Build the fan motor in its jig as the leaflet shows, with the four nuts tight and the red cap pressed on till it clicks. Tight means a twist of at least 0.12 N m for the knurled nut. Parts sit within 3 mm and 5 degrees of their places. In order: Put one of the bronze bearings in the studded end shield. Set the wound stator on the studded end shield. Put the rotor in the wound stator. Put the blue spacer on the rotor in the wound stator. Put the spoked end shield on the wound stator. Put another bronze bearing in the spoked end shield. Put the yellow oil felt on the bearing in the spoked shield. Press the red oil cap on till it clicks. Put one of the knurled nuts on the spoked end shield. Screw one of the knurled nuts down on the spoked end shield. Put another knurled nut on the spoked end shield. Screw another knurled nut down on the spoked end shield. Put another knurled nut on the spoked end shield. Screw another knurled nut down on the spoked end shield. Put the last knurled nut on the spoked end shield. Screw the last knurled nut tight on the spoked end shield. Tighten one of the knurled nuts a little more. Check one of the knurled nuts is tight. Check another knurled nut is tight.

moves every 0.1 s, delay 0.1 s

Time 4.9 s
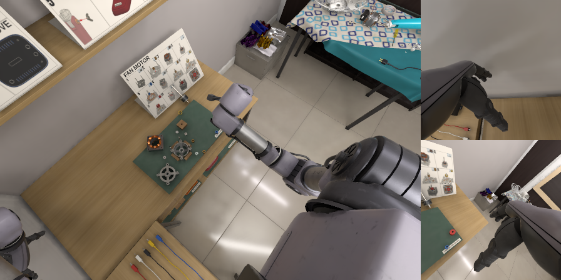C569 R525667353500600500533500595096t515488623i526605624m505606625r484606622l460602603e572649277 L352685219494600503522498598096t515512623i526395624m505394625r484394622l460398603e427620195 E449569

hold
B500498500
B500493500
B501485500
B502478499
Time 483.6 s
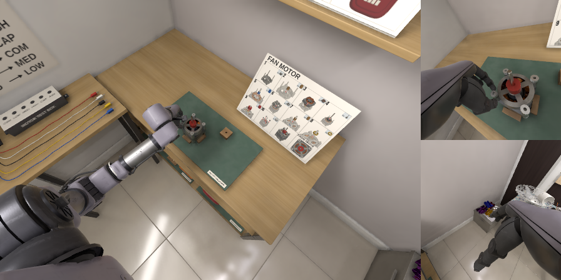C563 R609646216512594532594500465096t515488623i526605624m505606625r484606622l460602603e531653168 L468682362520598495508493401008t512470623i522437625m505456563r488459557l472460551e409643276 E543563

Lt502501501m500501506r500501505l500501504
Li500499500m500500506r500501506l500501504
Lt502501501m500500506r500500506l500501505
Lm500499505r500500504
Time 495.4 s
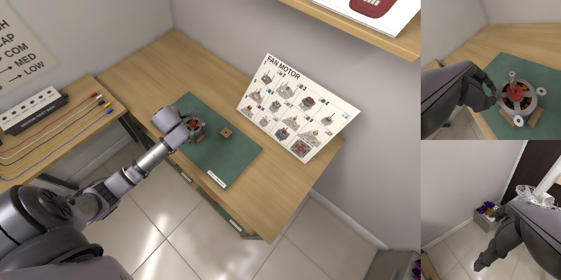C563 R609646216512594532594500465096t515488623i526605624m505606625r484606622l460602603e531653168 L469682362521598501538493408000t512463623i521441625m505457569r489459561l473462556e419648273 E543563

Lm500500497r500500497l500500498
hold
L498500500500504500500m500500497r500499497l500499498
L498500501500509500500
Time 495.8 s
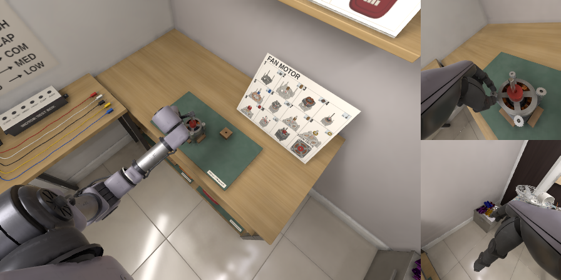C563 R609646216512594532594500465096t515488623i526605624m505606625r484606622l460602603e531653168 L469682362521598501536493407000t512463623i521441625m505457566r488459558l473462554e418647273 E543563

L498500501500510500500
L498499501500510500500t508472487i498529485m500499498r500499499l500499498
hold
L499500500500502500500
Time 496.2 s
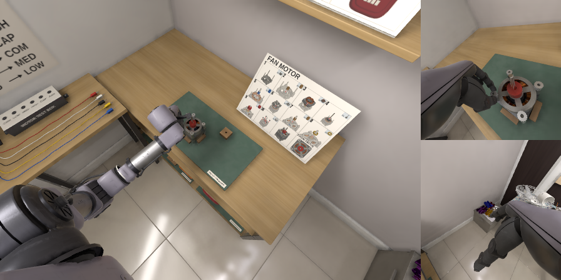C563 R609646216512594532594500465096t515488623i526605624m505606625r484606622l460602603e531653168 L468682362521598498524493403001t514464624i521441625m505456563r488458556l472461551e414646274 E543563

hold
hold
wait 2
L499500501500505500500
L499500501500509500500
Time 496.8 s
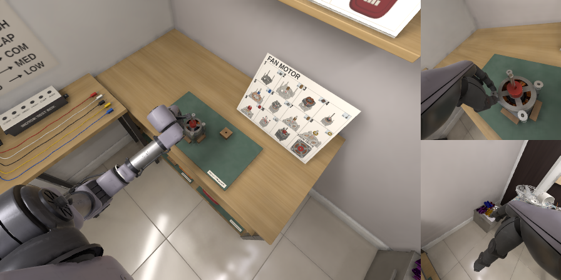C563 R609646216512594532594500465096t515488623i526605624m505606625r484606622l460602603e531653168 L468682362521598497521493402001t514464624i521441625m505456563r488458556l472461551e413645275 E543563

L499500501500510500500
L500500501500510500500
hold
L500499500500502500500
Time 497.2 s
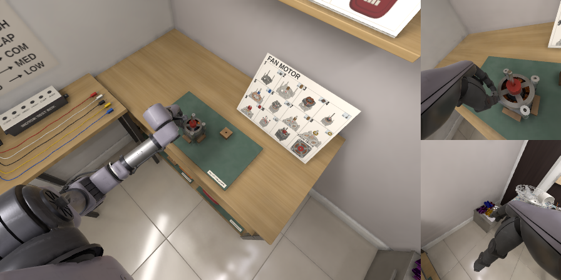C563 R609646216512594532594500465096t515488623i526605624m505606625r484606622l460602603e531653168 L468682362520598495509493401001t516465624i521442625m505456563r488458556l472461551e410643276 E543563

hold
L500500500
Lt503477491i498522490l500499500
Lt501492497i499508497
Lt500501500i500499500l500501500
Ll500501500
hold
Lt500500499i500500499
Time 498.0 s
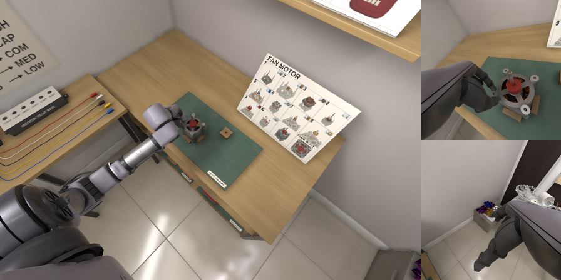C563 R609646216512594532594500465096t515488623i526605624m505606625r484606622l460602603e531653168 L468682362520598495508493401005t516467624i522439625m505456563r488458556l472461551e409643276 E543563

Lt500502500i500498500
Lt500503500i500497500
Lt500503500i500497500
Lt500503500m500501504r500501503l500501503
Li500500501m500501507r500502506l500501504
Lm500501508r500502506l500501506
Lm500500506r500501506l500501505
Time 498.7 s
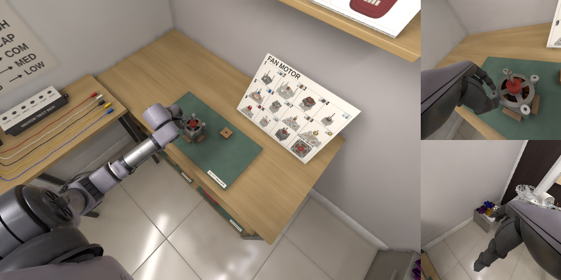C563 R609646216512594532594500465096t515488623i526605624m505606625r484606622l460602603e531653168 L468682362520598495508493401010t516471624i522436625m505457567r488459559l473462554e409643276 E543563

L500498500m500500504
L500490500m500500503r500500503l500500502
L500483501500502500500i500499500
L502483503500509500500
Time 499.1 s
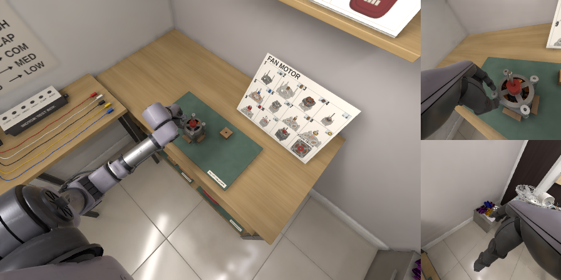C563 R609646216512594532594500465096t515488623i526605624m505606625r484606622l460602603e531653168 L468679362520598495508493401010t516471624i522436626m505457574r489460566l473462559e407642278 E543563

L505487505500515500500t499500501
L506490506500518500500
L506491506500518500500
L507493507500519500500
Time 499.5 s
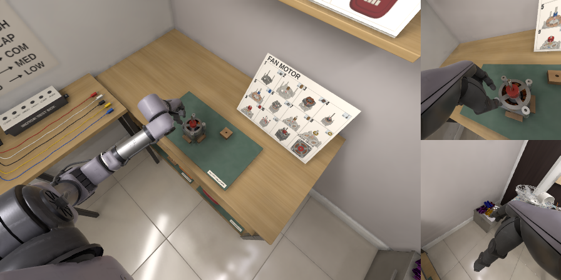C563 R609646216512594532594500465096t515488623i526605624m505606625r484606622l460602603e531653168 L470674364518598490486493401010t515471625i522435626m505457574r489460566l473462559e402636285 E543563

L508495508500519500500
L509497509500518499500
L509499509500518499500
L509500509500518500500
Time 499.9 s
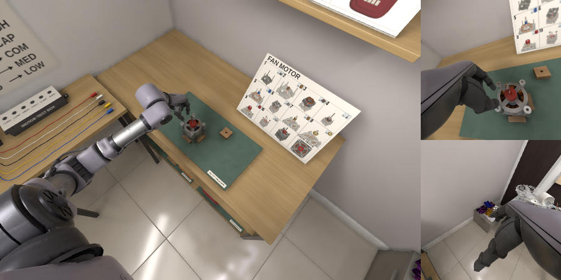C563 R609646216512594532594500465096t515488623i526605624m505606625r484606622l460602603e531653168 L474672367515598486459493409010t515471625i522435626m505457574r489460566l473462559e403633291 E543563

L509500509500518500500
L509501508500518500500
L508502508500519500500
L508504507500518500500
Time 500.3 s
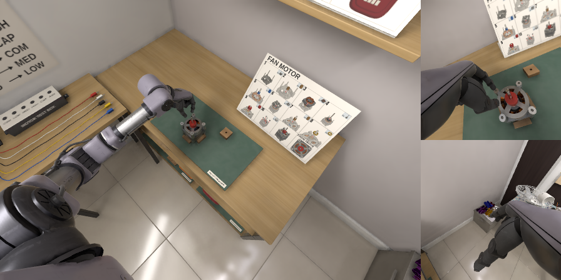C563 R609646216512594532594500465096t515488623i526605624m505606625r484606622l460602603e531653168 L478673371510598482435493424010t515471625i522435626m505457574r489460566l473462559e409632297 E543563

L508505507500518500500
L507507505500518500500
L505509505500519500500
L505510505500519500500
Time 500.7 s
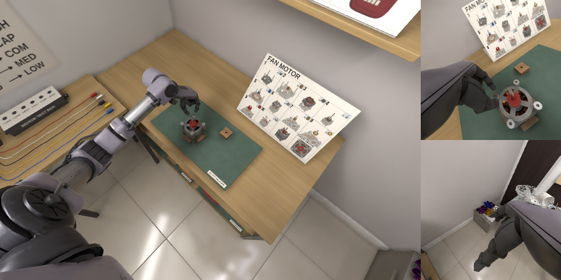C563 R609646216512594532594500465096t515488623i526605624m505606625r484606622l460602603e531653168 L480676373505598479416493446010t515471625i522435626m505457574r489460566l473462559e418631302 E543563

L505510504500517500500
L503506502500511500500
hold
hold
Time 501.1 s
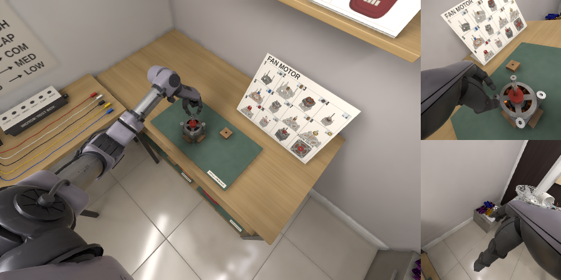C563 R609646216512594532594500465096t515488623i526605624m505606625r484606622l460602603e531653168 L482679375501598479407493464010t515471625i522435626m505457574r489460566l473462559e424631305 E543563

L500500500
L500501501
L500505501
L499509501
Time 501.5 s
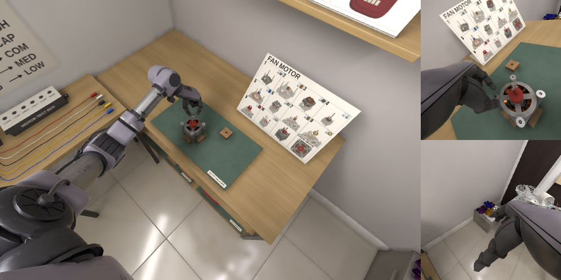C563 R609646216512594532594500465096t515488623i526605624m505606625r484606622l460602603e531653168 L482679375501598479407493464010t515471625i522435626m505457574r489460566l473462559e424631305 E543563

L500509501
L500506501t501497500i500503500
Lt500493500i499507500
hold
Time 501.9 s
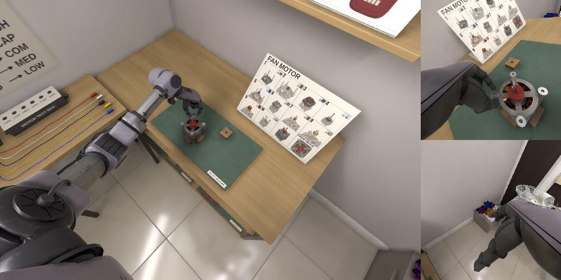C563 R609646216512594532594500465096t515488623i526605624m505606625r484606622l460602603e531653168 L482682375501598479407493464008t515470625i522437626m505457574r489460566l473462559e425631305 E543563

Lt500498499i500503499
Lt501492497i499508497m500500499r500500499
Lt502483494i499516493m500500497r500500497l500500497
Lt503475490i498523489
L501500500500506500500t505470487i498528485m500500497r500500497
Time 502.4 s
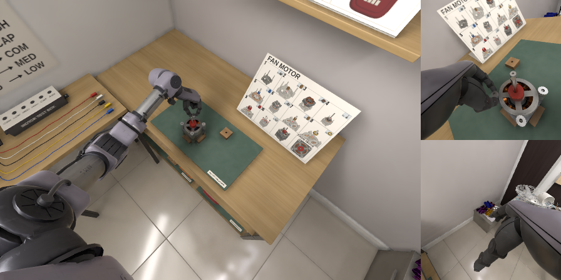C563 R609646216512594532594500465096t515488623i526605624m505606625r484606622l460602603e531653168 L482683375501598479407493464001t514466624i521442625m505457572r489460564l473462558e425631305 E543563

L501499499500511500500t506471487i498528485m500500497r500500497l500500498
L501499499500513500500t507471486i498529484m500500497l500500498
L501500499500514500500t508471487m500500497r500500497l500500498
L501500499500514500500m500500497l500499498
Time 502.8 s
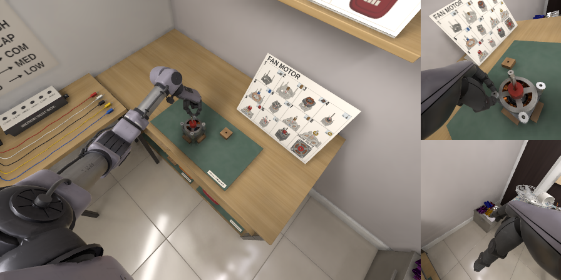C563 R609646216512594532594500465096t515488623i526605624m505606625r484606622l460602603e531653168 L482683375498598479403493479000t512463623i521442625m505457569r489460561l473462555e430629308 E543563

L501499499500513500500m500500497r500499497l500499498
L501499499500508500500
Lt509472487i498528485m500499497r500499498l500499498
hold
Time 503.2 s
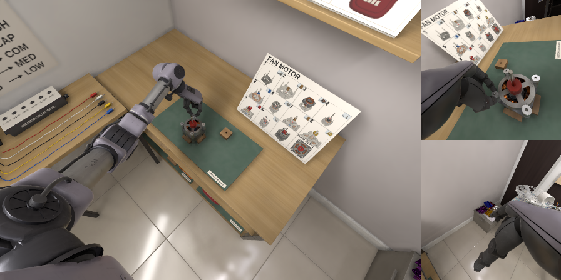C563 R609646216512594532594500465096t515488623i526605624m505606625r484606622l460602603e531653168 L482682375495598480400493493000t512464623i521442625m505457565r488459558l473461553e434628311 E543563

hold
L500500499t504485495i499515494
Lt499500500i500501500m500501501l500501501
Li500499500
Lt500500499l500500501
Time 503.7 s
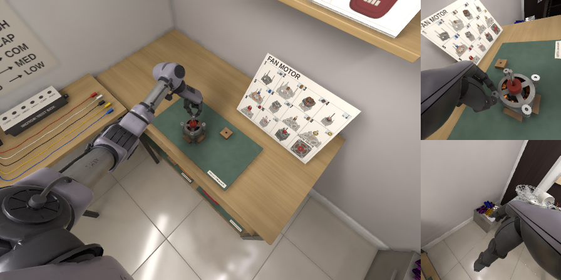C563 R609646216512594532594500465096t515488623i526605624m505606625r484606622l460602603e531653168 L482682375495598480400493493002t512466624i522441626m505456564r488459557l473461552e434628311 E543563

Lt501500499i500500499
Lt501500500i500500499
Lt500504500i500496500
Lt500504500
hold
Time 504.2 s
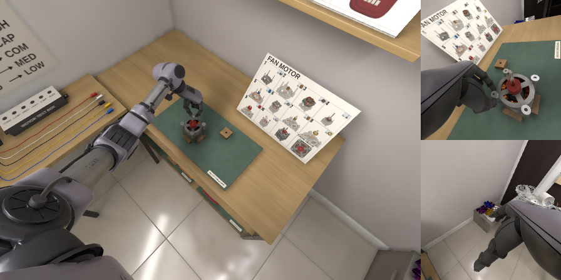C563 R609646216512594532594500465096t515488623i526605624m505606625r484606622l460602603e531653168 L482682375495598480400493493007t512469624i522437625m505457564r488459557l472461552e434628311 E543563

Lt502502500m500500505r500501504l500501503
Lt502501501m500500506r500501505l500501504
Lt502501501m500500506r500501506l500501505
Lm500500505r500500505l500501504
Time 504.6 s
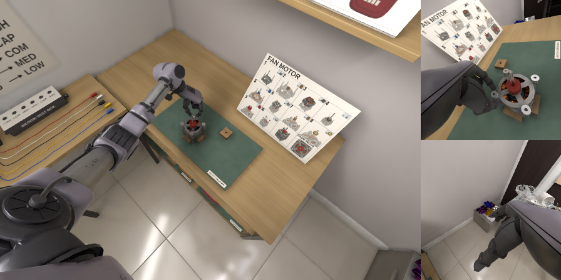C563 R609646216512594532594500465096t515488623i526605624m505606625r484606622l460602603e531653168 L482682375495598480400493493010t514471624i522436625m505457570r489460562l473462556e434628311 E543563

Lt501500500m500500504r500500504
hold
L499500500500491500500l500500501
L498500500500474501500
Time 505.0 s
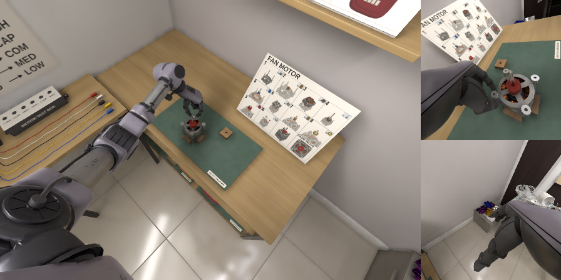C563 R609646216512594532594500465096t515488623i526605624m505606625r484606622l460602603e531653168 L482682375496598480401493488010t515471624i522436625m505457574r489460566l473463559e432628309 E543563

L497501499500472500500t501497500i500502500
L499500499500485499500t501495500i500504500
hold
Lt500496500i500504500
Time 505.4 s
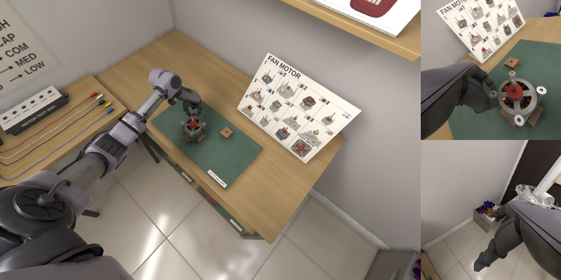C563 R609646216512594532594500465096t515488623i526605624m505606625r484606622l460602603e531653168 L482682375501598479407493463005t515468624i522439625m505457574r489460566l473463559e425631305 E543563

Lt500501500i500504500
Lt500499499
Lt501487496i499510496m500500499r500500499l500500499
Lt502476491i498520490m500500497r500500497l500500497
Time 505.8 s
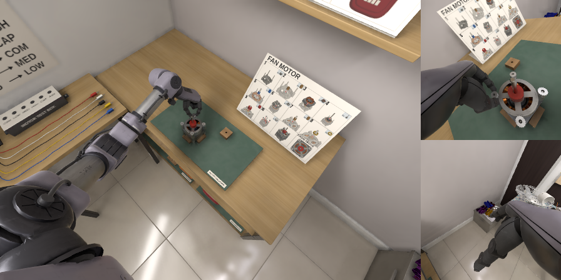C563 R609646216512594532594500465096t515488623i526605624m505606625r484606622l460602603e531653168 L482682375501598479407493464004t515468624i521442625m505457574r489460565l473462559e425631305 E543563

Lt503471488i498524487
Lm500500497r500500497l500500497
Lt506473489i498524488m500500497r500500497l500500498
Lt507470487i498527486m500500497l500500498
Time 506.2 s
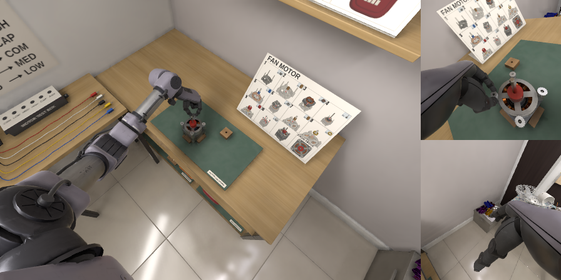C563 R609646216512594532594500465096t515488623i526605624m505606625r484606622l460602603e531653168 L482682375501598479407493463001t513465624i521443624m505457570r489460561l473462556e425632305 E543563

Li498527485m500500497r500500497l500500498
Lm500500497l500499498
Lm500500497r500499497l500499498
L500500501500502500500
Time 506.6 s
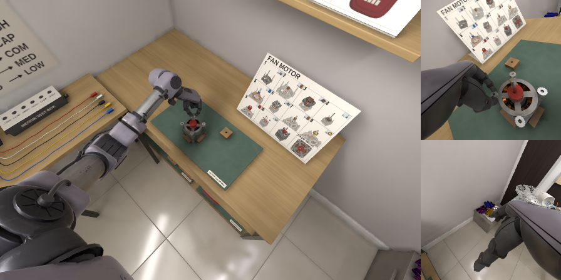C563 R609646216512594532594500465096t515488623i526605624m505606625r484606622l460602603e531653168 L482682375501598479407493463001t513465624i521443625m505457566r488459558l473462553e425631305 E543563

L500500501500506500500t507470486m500499498r500499498l500499498
L500500501500510500500
L501500500500511500500
L501500500500508500500m500499499r500498499l500499499
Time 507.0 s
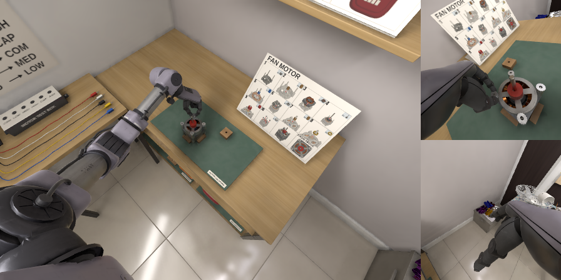C563 R609646216512594532594500465096t515488623i526605624m505606625r484606622l460602603e531653168 L482682375499598479403493475001t514465624i521443625m505456564r488459556l472461551e428630307 E543563

L500500500500504500500
hold
hold
L500500500500505501500
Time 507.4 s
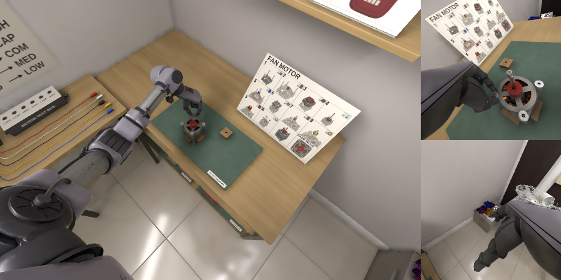C563 R609646216512594532594500465096t515488623i526605624m505606625r484606622l460602603e531653168 L482682375498598479403493478002t515465624i521443625m505455563r488457555l472460551e429630308 E543563

L501500500500509501500
L501500500500510500500
L501500500500510500500
L500500500500507500500
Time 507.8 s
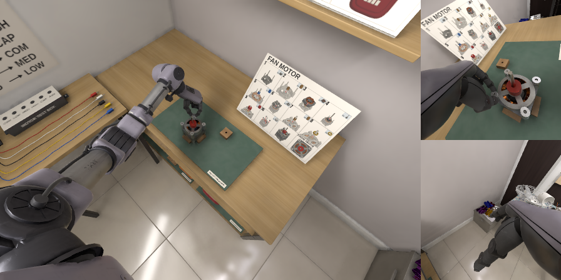C563 R609646216512594532594500465096t515488623i526605624m505606625r484606622l460602603e531653168 L482682375495598480401493492002t515465624i521442625m505455563r488457555l472460551e433628310 E543563

hold
L500500500
hold
Lt504477491i498522490
Lt501492497i499508497
Lt500501500i500499500
hold
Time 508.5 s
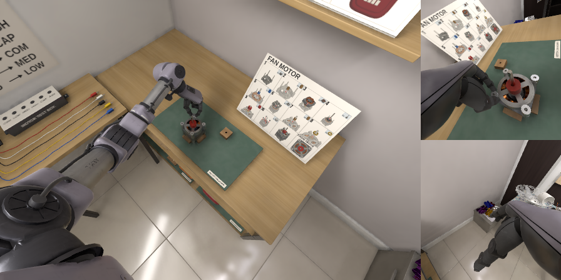C563 R609646216512594532594500465096t515488623i526605624m505606625r484606622l460602603e531653168 L482682375494598480400493494003t515466624i521442625m505455563r488457555l472460551e434628311 E543563

hold
Lt500500499i500500499
Lt500502500i500498500
Lt500503500i500497500
Li500497500
Lt500502500i500498500m500501504r500502503l500501503
Lm500501507r500501505l501502505
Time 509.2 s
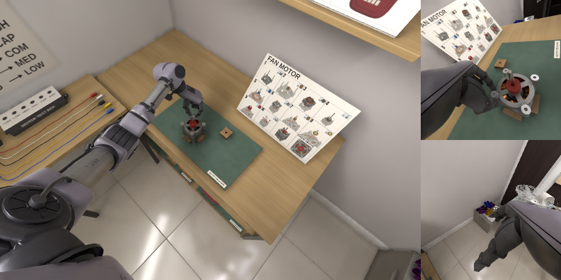C563 R609646216512594532594500465096t515488623i526605624m505606625r484606622l460602603e531653168 L482682375494598480400493494009t515470624i522437625m505455563r488457555l472460551e434628311 E543563

Li500499501m500502507r500501505l501502506
Lm500500506r500501506l500501505
L500500500500498500500m500500504r500501505l500500504
L499500500500488500500r500501504
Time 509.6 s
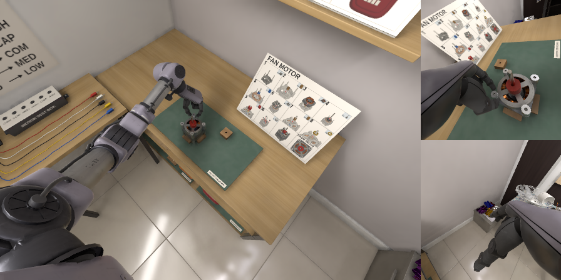C563 R609646216512594532594500465096t515488623i526605624m505606625r484606622l460602603e531653168 L482682375494598480400493494010t515471624i522436626m505457572r489459563l473462558e434628310 E543563

L498500500500480500500t500499501i500502500m500500502
L498501499500485500500t500496501i500505500r500501501
L499500500500494500500t500496500i500506500
Lt500494500i500506500
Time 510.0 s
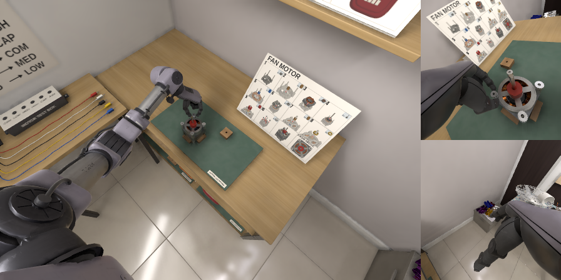C563 R609646215511594532594500465096t515488623i526605624m505606625r484606622l460602603e532653168 L482683375498598479404492474008t515470625i522438626m505457574r489460565l473462559e428630307 E543563

L500500501t500496499i500503499
Lt501485495i499514494m500500498r500500499l500500499
Lt503475489i498524487m500500497r500500497l500500497
Lt504470486i498529484m500500497
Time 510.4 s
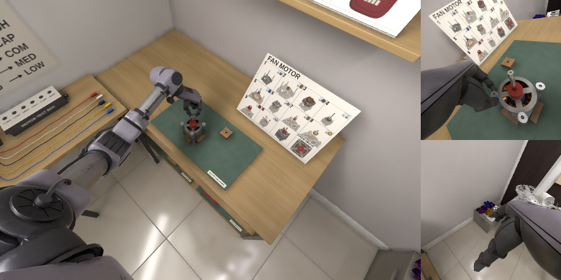C563 R609646216512594532594500465096t515488623i526605624m505606625r484606622l460602603e531653168 L482682375498598479404493473003t515466624i521441626m505456574r489460566l473462559e428630307 E543563

Lm500500497r500500497
Lt506470487m500500497r500500497l500500498
Lt507471487i498528485m500500497l500500498
L500499501500501500500m500500497r500500497l500500498
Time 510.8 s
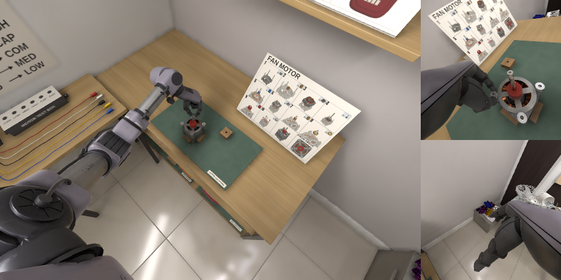C563 R609646215512594532594500465096t515488623i526605624m505606625r484606622l460602603e531653168 L482683375498598479404493473000t512465624i521443625m505456570r489460562l473462556e428630307 E543563

L500499501500506500500m500500497r500499497l500499498
L501499501500511500500
L501499501500513500500m500500497r500499498l500499498
L501499501500513500500
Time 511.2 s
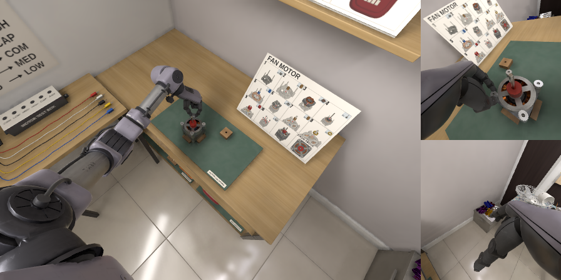C563 R609646216512594532594500465096t515488623i526605624m505606625r484606622l460602603e531653168 L482683375497598479402493481001t513465624i521443625m505456566r488459558l473461553e430629308 E543563

L501499501500509500500
Lt506470486m500499498r500499499l500499499
L500499500
hold
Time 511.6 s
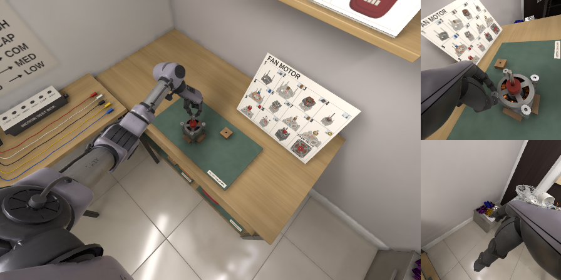C563 R609646216512594532594500465096t515488623i526605624m505606625r484606622l460602603e531653168 L482683375494598480400493494001t515465624i521442625m505456563r488458556l472460552e434628311 E543563

Lt504477491i498522490
Lt501492497i499508497
Lt500501500i500499500m500500501
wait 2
Lt500500499i500500499
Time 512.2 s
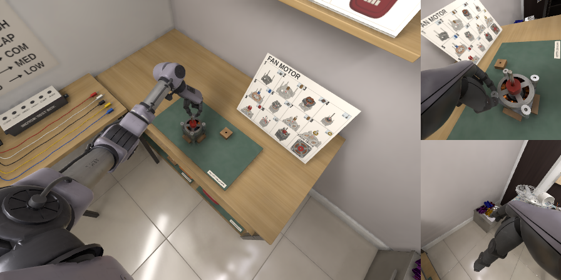C563 R609646216512594532594500465096t515488623i526605624m505606625r484606622l460602603e531653168 L482682375494598480400493494005t515468624i522440625m505455563r488458556l472460551e434628311 E543563

Lt500502500i500498500
Lt500504500i500496500
hold
Li500499500m500501504r500501504l500501503
Li500499500m500500506r500501505l500501504
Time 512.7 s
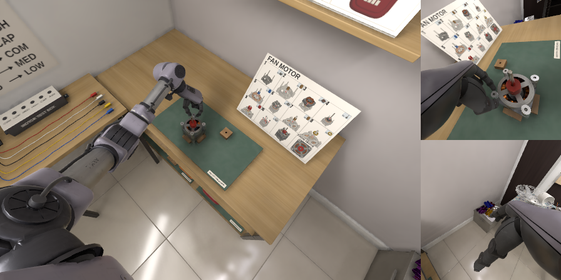C563 R609646216512594532594500465096t515488623i526605624m505606625r484606622l460602603e531653168 L482682375494598480400493494011t515471624i522436625m505455564r488458556l472460551e434628311 E543563

Lm500500506r500501505l500501504
Lm500500506r500501505l500501504
L500499500m500501505r500501505l500501504
L500491500l500501503
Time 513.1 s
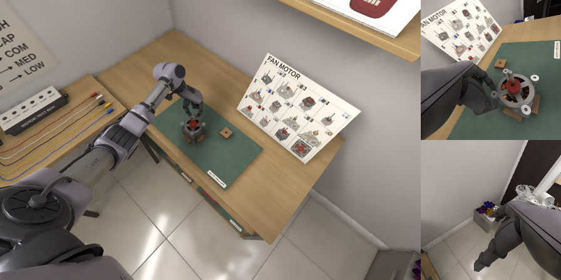C563 R609646216512594532594500465096t515488623i526605624m505606625r484606622l460602603e531653168 L482682375494598480400493494011t515472624i522436625m505456572r489460563l473462557e434628311 E543563

L499480499501499500500
L498468495507496499500
L498461488512494497500
L498463480514493496500
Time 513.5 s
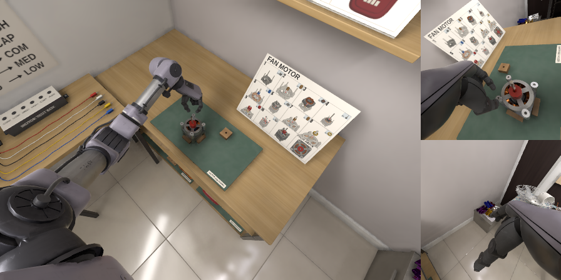C563 R609646216512594532594500465096t515488623i526605624m505606625r484606622l460602603e531653168 L482671374496599487401494489011t515472624i522436625m505457574r489460566l473462559e427628309 E543563

L499469474514493496500
L499482465515493497500
L499498459515493497500
L500516461515493497500
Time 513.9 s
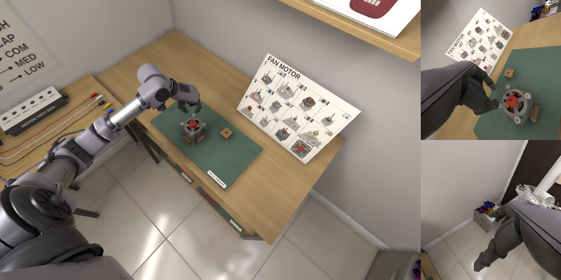C563 R609646216511594532594500465096t515488623i526605624m505606625r484606622l460602603e532653168 L481661360500599513403503477011t515472624i522436625m505457574r489460566l473462559e399627296 E543563

L500530471515493497500
L501539480515493498500
L500542485515494499500
L500528491510496500500
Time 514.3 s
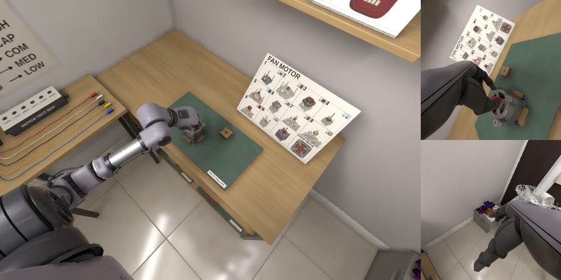C563 R609646215512594532594500465096t515488623i526605624m505606625r484606622l460602603e531653168 L482676351501594535406513469011t515472624i522436625m505457574r489460566l473462559e401641271 E543563

L499510497
hold
hold
L500505500
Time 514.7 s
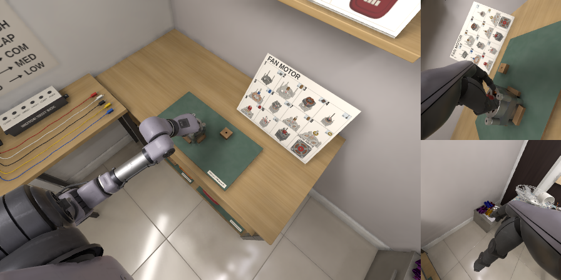C563 R609646216512594532594500465096t515488623i526605624m505606625r484606622l460602603e531653168 L481678350500592538406513468011t515472624i522436625m505457574r489460566l473462559e403643267 E543563

L499509501
L499509502
L499506501
L500503500
